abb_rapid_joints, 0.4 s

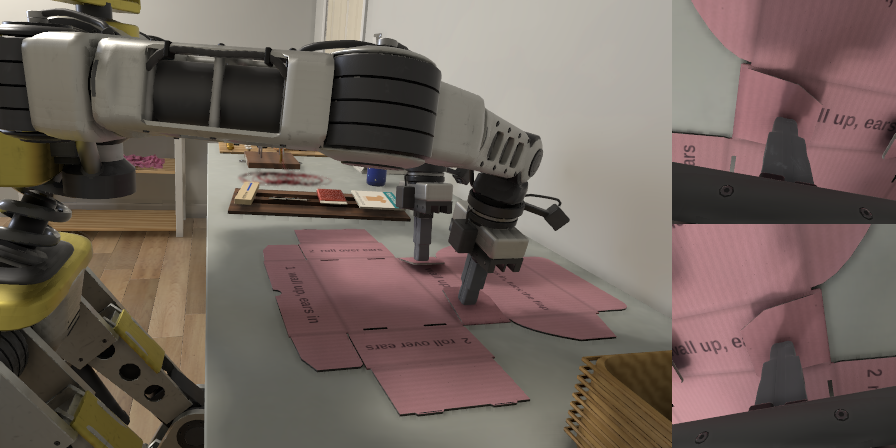R joints 92 28 -104 72 -76 72 -143, 539 -128 807, -1 18 -98, 8 -98 -18, 0. L joints 80 17 -85 71 -94 81 -122, 527 31 807, 2 -18 -98, 8 -98 18, 0. Torso joints 310. Base. Camera 215 -724 1098, 20 93 -30, 98 -18 8
T_ROB_R: MoveAbsJ [91.9,27.8,-103.7,71.8,-75.9,71.9,-143.5], vmax, fine, tool0;
T_ROB_R: g_MoveTo 0.0;
T_ROB_L: MoveAbsJ [80.5,16.8,-84.5,71.0,-94.1,80.6,-122.2], vmax, fine, tool0;
T_ROB_L: g_MoveTo 0.0;
Set_torso [310.2];
Set_base [0.0,0.0,0.0];

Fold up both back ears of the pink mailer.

T_ROB_R: MoveAbsJ [91.7,27.5,-104.0,71.7,-76.3,71.7,-143.2], vmax, fine, tool0;
T_ROB_L: MoveAbsJ [80.4,16.2,-84.8,70.0,-94.2,80.7,-122.4], vmax, fine, tool0;
T_ROB_L: g_MoveTo 0.1;
